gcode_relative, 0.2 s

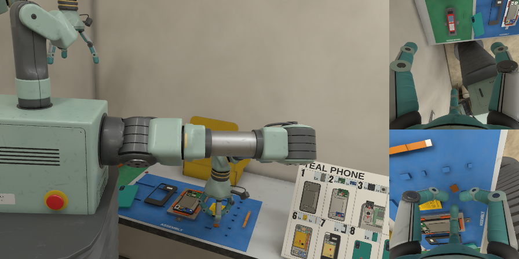R 261 -456 31, 1 0 -100, -45 89 0, 22, tips 0 -20 132, 17 10 133, -16 10 132. L 465 46 495, 0 0 -100, 0 -100 0, 142, tips 0 82 147, 71 -41 147, -71 -41 147. Base. Camera -669 -278 666, 94 -9 -33, -7 -100 7

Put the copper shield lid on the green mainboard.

T1 G91 G1 X-0.1 Y-0.8 Z-4.4 A0.0 B0.0 C0.0 S22.6
T2 G91 G1 X0.3 Y0.2 Z-0.2
